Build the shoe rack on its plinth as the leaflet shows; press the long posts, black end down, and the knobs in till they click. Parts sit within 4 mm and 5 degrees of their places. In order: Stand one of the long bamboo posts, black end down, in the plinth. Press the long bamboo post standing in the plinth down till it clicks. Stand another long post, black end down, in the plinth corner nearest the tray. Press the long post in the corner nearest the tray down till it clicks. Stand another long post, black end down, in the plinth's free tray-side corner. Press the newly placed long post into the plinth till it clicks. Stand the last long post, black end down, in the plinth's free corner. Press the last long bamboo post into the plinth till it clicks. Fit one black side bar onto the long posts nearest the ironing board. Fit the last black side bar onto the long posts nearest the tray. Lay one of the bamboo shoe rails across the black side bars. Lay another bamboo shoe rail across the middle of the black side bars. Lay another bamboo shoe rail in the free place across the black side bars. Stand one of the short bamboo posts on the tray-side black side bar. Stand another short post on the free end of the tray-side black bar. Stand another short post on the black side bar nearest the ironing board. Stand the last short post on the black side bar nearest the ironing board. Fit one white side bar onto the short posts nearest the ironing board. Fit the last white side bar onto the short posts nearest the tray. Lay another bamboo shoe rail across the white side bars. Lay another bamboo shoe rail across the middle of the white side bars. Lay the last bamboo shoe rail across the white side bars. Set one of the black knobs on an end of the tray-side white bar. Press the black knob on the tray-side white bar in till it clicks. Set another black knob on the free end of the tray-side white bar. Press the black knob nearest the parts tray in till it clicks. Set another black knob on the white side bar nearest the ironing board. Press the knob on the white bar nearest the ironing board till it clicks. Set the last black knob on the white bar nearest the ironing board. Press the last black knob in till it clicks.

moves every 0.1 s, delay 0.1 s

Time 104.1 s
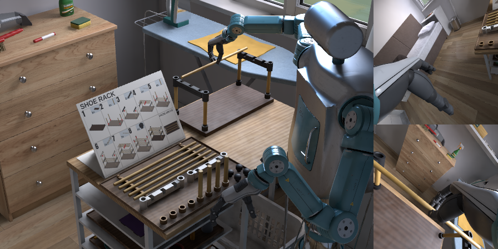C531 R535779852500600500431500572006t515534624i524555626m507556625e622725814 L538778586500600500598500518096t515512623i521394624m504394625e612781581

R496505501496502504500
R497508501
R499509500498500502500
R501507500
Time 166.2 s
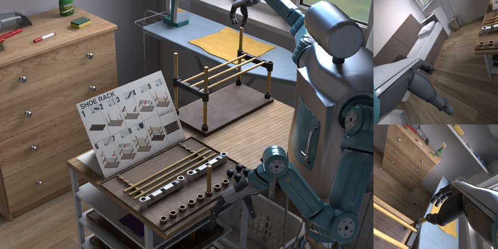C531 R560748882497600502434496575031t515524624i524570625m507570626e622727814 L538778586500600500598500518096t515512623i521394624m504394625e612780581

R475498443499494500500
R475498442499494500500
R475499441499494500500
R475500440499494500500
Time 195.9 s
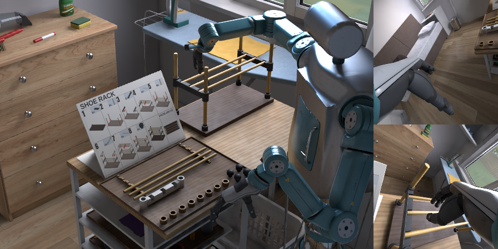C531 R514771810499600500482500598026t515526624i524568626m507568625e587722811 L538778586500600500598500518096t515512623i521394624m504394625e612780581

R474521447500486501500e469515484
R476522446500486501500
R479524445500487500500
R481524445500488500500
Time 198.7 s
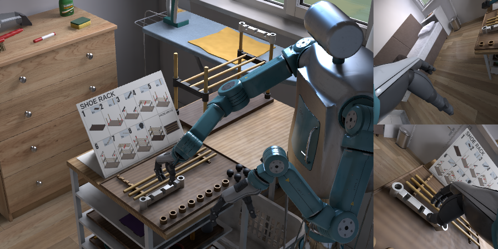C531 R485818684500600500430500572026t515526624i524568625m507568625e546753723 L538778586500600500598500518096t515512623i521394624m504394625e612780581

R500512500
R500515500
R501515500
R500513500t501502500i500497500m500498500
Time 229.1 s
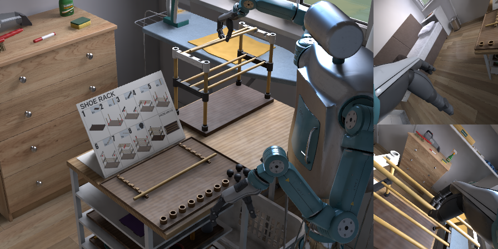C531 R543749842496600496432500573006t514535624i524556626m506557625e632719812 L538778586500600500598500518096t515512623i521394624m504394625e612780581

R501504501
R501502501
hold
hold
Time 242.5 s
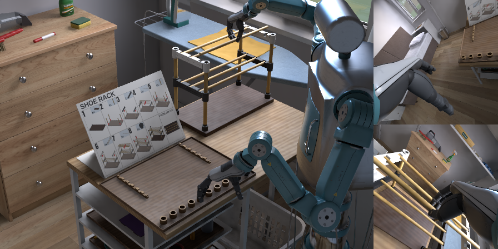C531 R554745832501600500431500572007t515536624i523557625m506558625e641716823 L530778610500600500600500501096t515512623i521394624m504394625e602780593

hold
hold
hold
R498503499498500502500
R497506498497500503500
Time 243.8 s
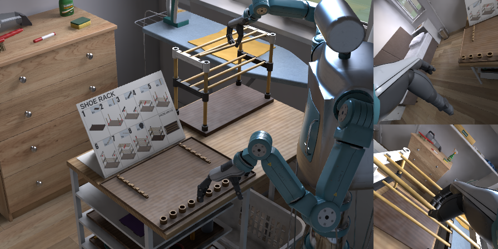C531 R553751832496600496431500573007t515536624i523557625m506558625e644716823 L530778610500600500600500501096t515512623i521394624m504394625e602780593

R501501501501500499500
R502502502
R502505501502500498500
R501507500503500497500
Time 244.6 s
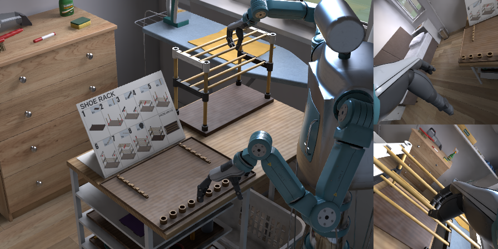C531 R554754832500600500431500572007t515536624i523557625m506558625e643716823 L530778610500600500600500501096t515512623i521394624m504394625e602780593

hold
hold
R500499500t501508498i499496499m500497499
R500498500t499500500i500499500m500499500
Rt500499500i500501500m500501500
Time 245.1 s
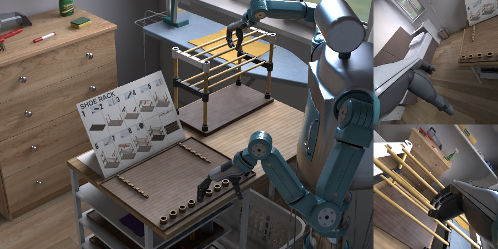C531 R554754832501600501431500572008t515535624i523558625m506558625e643716823 L530778610500600500600500501096t515512623i521394624m504394625e602780593

Rt500499500i500502500m500502500
Rt500499500i500502500m500503500
Rt500498500i500503500m500503500
Rt500497500i500503500
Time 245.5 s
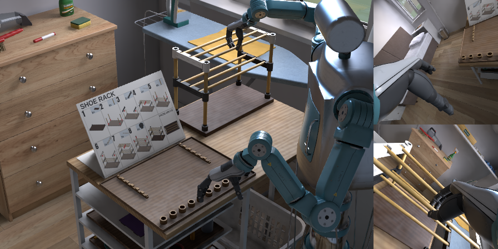C531 R554754832501600501431500572012t514533625i523560625m506561625e643716823 L530778610500600500600500501096t515512623i521394624m504394625e602780593

Ri500503500m500502500
Rt501498500
R500499500t501498500i500502500m500502500
R500493499t501493500i500507500m500507500
R499486497500499500500t500490500i500510500m500510500
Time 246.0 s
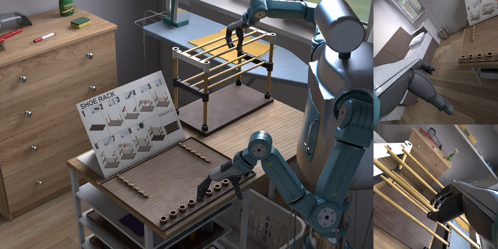C531 R554754832501600501431500572018t515530625i523564625m506563625e643716823 L530778610500600500600500501096t515512623i521394624m504394625e602780593

R496481491500498500500
R494478482500496500500
R491480470500494500500
R489486461500492500500
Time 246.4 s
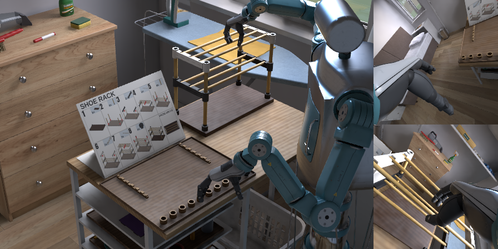C531 R552746828500600501429500570037t515521625i524573625m506573625e640716823 L530778610500600500600500501096t515512623i521394624m504394625e602780593

R487492452500491500500
R485497445499490500500
R485501442499489500500
R484503441500488500500
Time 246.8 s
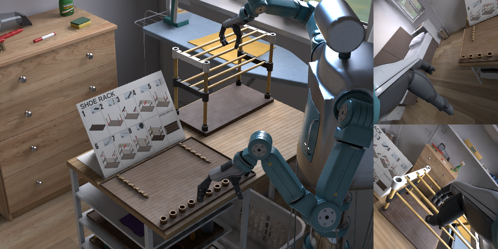C531 R546742808500600501420500560038t515520625i524573625m506573625e629716824 L530778610500600500600500501096t515512623i521394624m504394625e602780593

R484507442500488500500
R483510443499489500500e455502492
R482517448499489499500e457502489
R482524452500489500500e461504487
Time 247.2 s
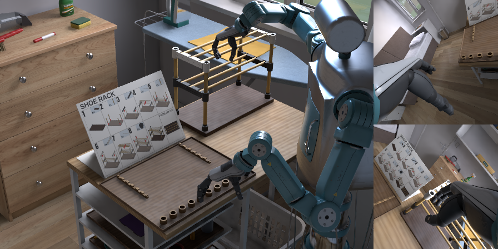C531 R539745782500600501411500546038t515520625i524573625m506573625e610717822 L530778610500600500600500501096t515512623i521394624m504394625e602780593

R483532455500489500500
R484538457499489500500
R489542458499489500500
R494544458499489501500
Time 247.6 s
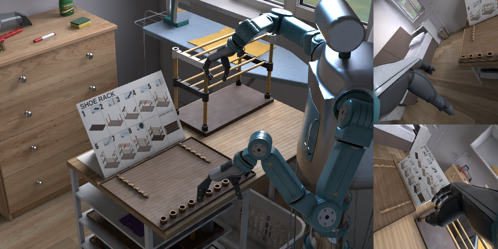C531 R532758762501600501405500530038t515520625i524573625m506573625e594721816 L530778610500600500600500501096t515512623i521394624m504394625e602780593

R499545459500489501500
R504545459500489500500e478520482
R509545459499489500500
R513544459499489500500
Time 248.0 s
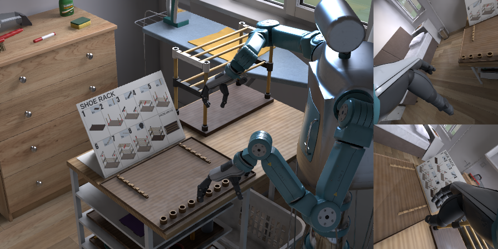C531 R531778744501600501401500514038t515520625i524573625m506573625e583730809 L530778610500600500600500501096t515512623i521394624m504394625e602780593

R517543460500489500500
R519543461500489501500
R520543463499489501500
R519543466499490500500e494527478
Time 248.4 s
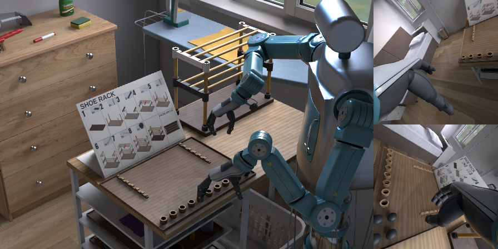C531 R537797726500600501400500497038t515520625i524573625m506573625e576743799 L530778610500600500600500501096t515512623i521394624m504394625e602780593

R515540473500492500500e495522480
R511535481500494500500
R507526489
R503518495499499500500
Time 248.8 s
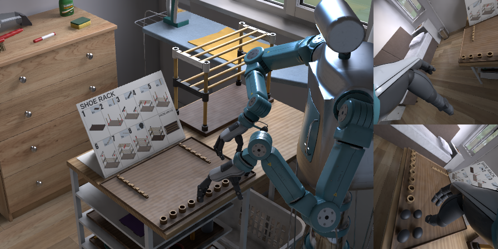C531 R544814714500600501401500485038t515520625i524573625m506573625e575753790 L530778610500600500600500501096t515512623i521394624m504394625e602780593

R501510498
R500505499
hold
hold
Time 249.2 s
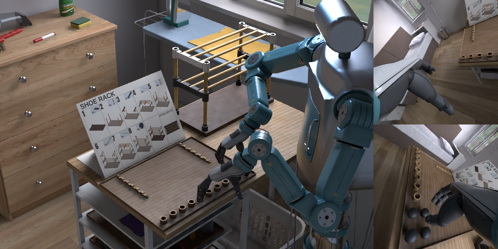C531 R545819713500600500401500484038t515520625i524573625m506573625e575756789 L530778610500600500600500501096t515512623i521394624m504394625e602780593

hold
R500504500
R500508500501499500500
R500513500
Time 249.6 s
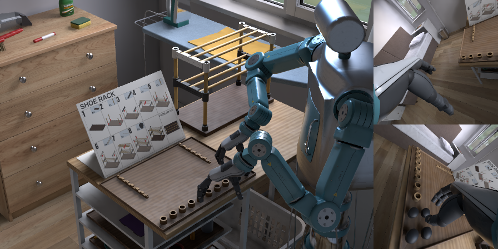C531 R545821713500600500401500484038t515520625i524573625m506573625e576757789 L530778610500600500600500501096t515512623i521394624m504394625e602780593

R500516500500500500500t500505500i500497500m500498500
R500516500t500507500i500495500m500495500
R500513501i500495500
R500509501t500506500i500495500m500495500e500501499
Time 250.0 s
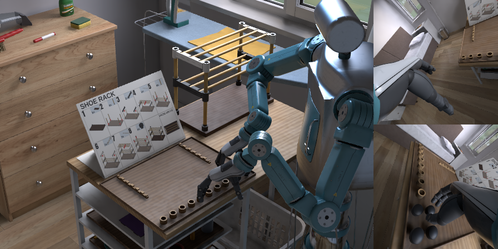C531 R545827713500600500401500483030t515525625i524570625m506570625e577759788 L530778610500600500600500501096t515512623i521394624m504394625e602780593

R500505500t500505500i500495500m500495500
Rt500505500i500495500m500495500
Rt500500499i500499500m500495500
Rt501503499i500498500m500499500
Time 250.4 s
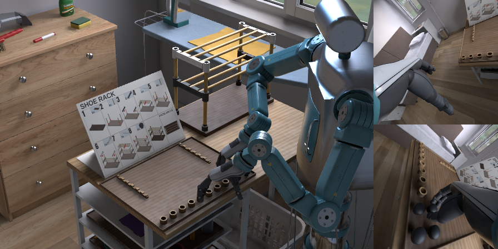C531 R545829713500600500401500483021t515529625i524565626m506565625e577760787 L530778610500600500600500501096t515512623i521394624m504394625e602780593

Rt501509498i500496499m500498499
Rt501513497i499495498m500497498
Rt501511497i499495498
Rt501511497i499494498m500495498
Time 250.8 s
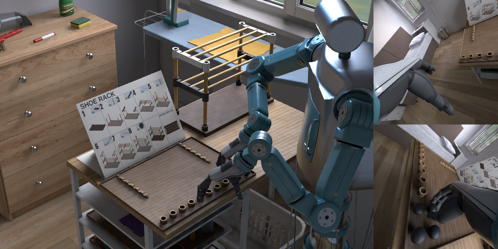C531 R545829713500600500401500483019t515531624i524565625m506564625e577760787 L530778610500600500600500501096t515512623i521394624m504394625e602780593

Ri499493498
R500499500
R500493501t501511497
R499485502
R495474508500501500500t501512497
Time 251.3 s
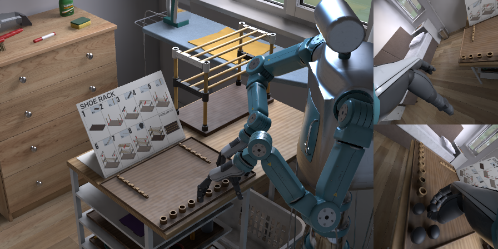C531 R545828713500600500401500484019t515531624i524565625m506564625e577759788 L530778610500600500600500501096t515512623i521394624m504394625e602780593

R490467516500503500500m500494498
R485462526500504500500e501472523
R481460535500505500500t501513496i499492498e505467528
R477459540500506500500t501514496e510467529
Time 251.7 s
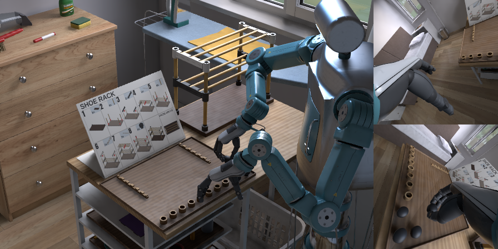C531 R541814720500600500401500487019t515531624i524565625m506564625e577751795 L530778610500600500600500501096t515512623i521394624m504394625e602780593

R476461542500506500500m500494498e514468528
R475461543500506500500i499492498
R475461543500506499500
R475462544501506499500
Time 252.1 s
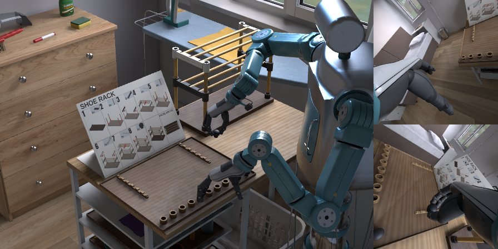C531 R531797738500600500400500496018t515531624i524565625m506564625e583737807 L530778610500600500600500501096t515512623i521394624m504394625e602780593

R475462544500507500500
R474461544500507500500
R474461544501506500500
R475462544501506501500
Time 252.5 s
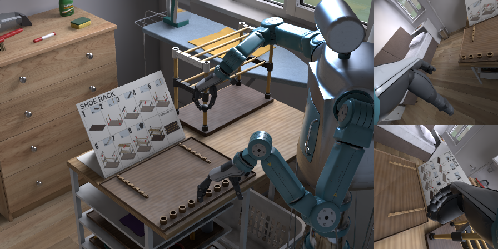C531 R520780757500600500400500506018t515531624i524565625m506564625e590728814 L530778610500600500600500501096t515512623i521394624m504394625e602780593

R475462544500507501500
R475462544500507500500e502485502
R475463545500507500500
R476463545501507500500
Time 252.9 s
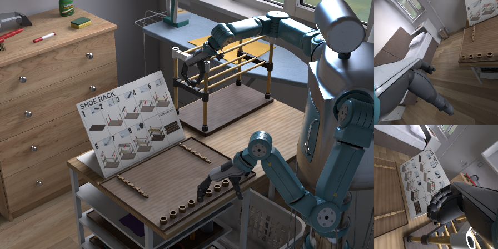C531 R509763777500600500401500515018t515531624i524565625m506564625e593721816 L530778610500600500600500501096t515512623i521394624m504394625e602780593

R477463545501506500500
R478465548501506500500
R480468549500506500500
R483473549500506501500
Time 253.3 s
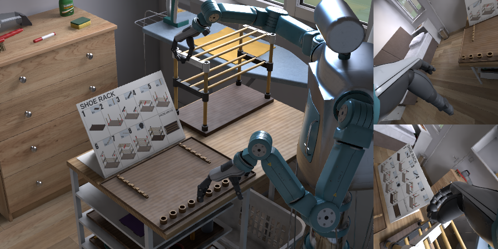C531 R499747797501600500403501525018t515531624i524565625m506564625e589717814 L530778610500600500600500501096t515512623i521394624m504394625e602781593

R487479546501506501500
R490489539501505501500
R492498531501504501500e492495495
R494505521e495498497
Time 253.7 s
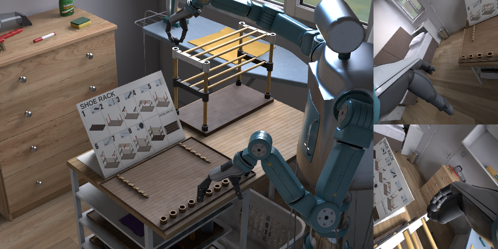C531 R493738816500600499405500532018t515531624i524565625m506564625e585713810 L530778610500600500600500501096t515512623i521394624m504394625e602781593

R497509512501502500500e498501499
R499509505501501500500e501502501
R499504501
R500501500
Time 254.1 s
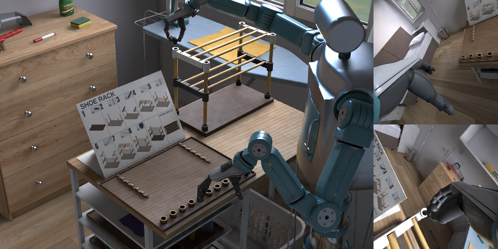C531 R491741823500600500406500535018t515531624i524565625m506564625e583713810 L530778610500600500600500501096t515512623i521394624m504394625e602780593

hold
hold
R500501500
R500503500
R501504500
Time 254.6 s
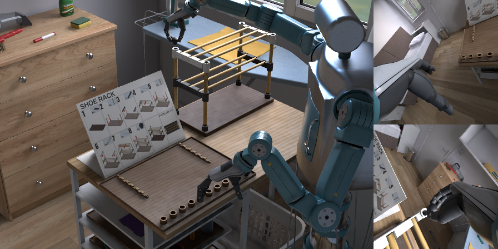C531 R491741823500600500406500535018t515531624i524565625m506564625e584713810 L530778610500600500600500501096t515512623i521394624m504394625e602780593

R501505500
R501506500
R500506500
R500505500
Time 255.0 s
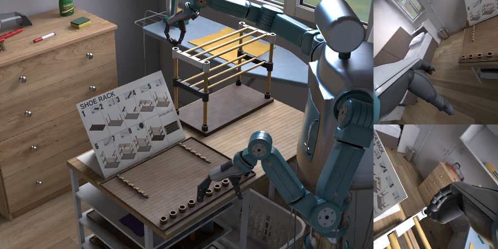C531 R492744823500600500406500535018t515531624i524565625m506564625e584714810 L530778610500600500600500501096t515512623i521394624m504394625e602780593

R500505500
R500506500
R500506500
R500506500
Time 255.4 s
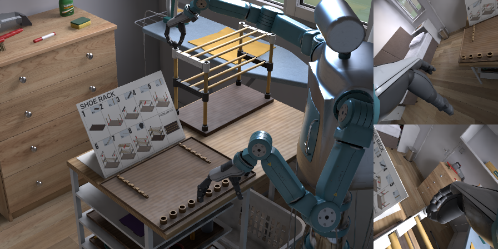C531 R492746823500600500406500535018t515531624i524565625m506564625e585715811 L530778610500600500600500501096t515512623i521394624m504394625e602780593

R500505500
R500503500
hold
Rt503514496m500493497
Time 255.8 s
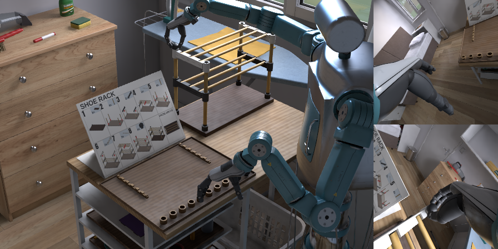C531 R492748823500600500406500535018t515531624i524565625m506564625e585716811 L530778610500600500600500501096t515512623i521394624m504394625e602780593

hold
Rt503516495i498490497m500492497
R500502500t502524491i497486496m499489495
R500505500t502525490
